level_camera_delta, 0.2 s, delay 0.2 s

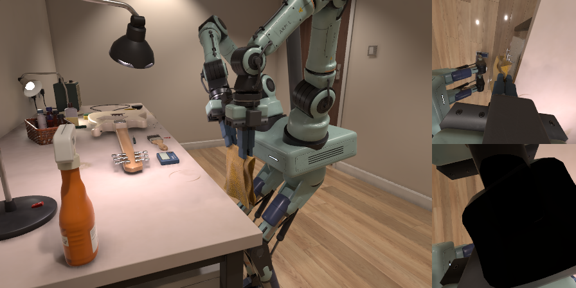R 42 210 761, 20 85 -49, -93 0 -37, 5. L 74 216 675, 0 100 0, -93 0 -37, 6. Camera 320, 0 27 96, 100 0 0

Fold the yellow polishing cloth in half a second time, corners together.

R429541473501500499499 L429540472500501499499
